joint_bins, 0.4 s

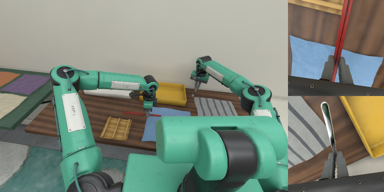R joints 103 13 -113 40 -74 82 -130, 835 -208 100, 14 -7 -99, 43 90 0, 6. L joints 116 32 -114 106 -71 75 -24, 552 123 77, -1 0 -100, 100 -2 -1, 12. Torso joints 471. Base. Camera -68 114 698, 78 5 -62, 9 -100 4

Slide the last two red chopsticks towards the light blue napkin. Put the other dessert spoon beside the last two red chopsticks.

135 143 124 148 128 130 162 13 117 87 133 87 135 128 124 22 128 128 128 128
